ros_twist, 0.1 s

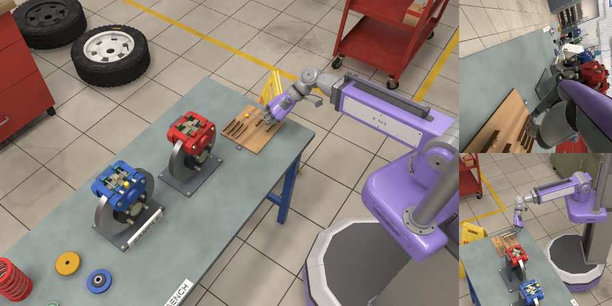R 555 254 103, 46 19 -87, -39 92 -1, 0, tips 15 39 121, 16 60 122, 7 33 78, -8 28 69, -16 30 61. Base. Camera -232 889 1214, 52 -31 -79, -51 -86 0

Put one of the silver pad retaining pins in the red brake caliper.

twist: {linear: {x: -0.054, y: 0.183, z: 0.151}, angular: {x: 0.00, y: 0.00, z: 0.00}}
gripper: {position: 0.000}
thumb: {thumb_x: 0.000, thumb_y: 0.000, thumb_z: 0.000}
index: {index_x: 0.000, index_y: 0.000, index_z: 0.000}
middle: {middle_x: 0.000, middle_y: 0.000, middle_z: 0.000}
ring: {ring_x: 0.000, ring_y: 0.000, ring_z: 0.000}
little: {little_x: 0.000, little_y: 0.000, little_z: 0.000}
cmd_vel: {linear: {x: 0.000, y: 0.000}, angular: {z: 0.00}}
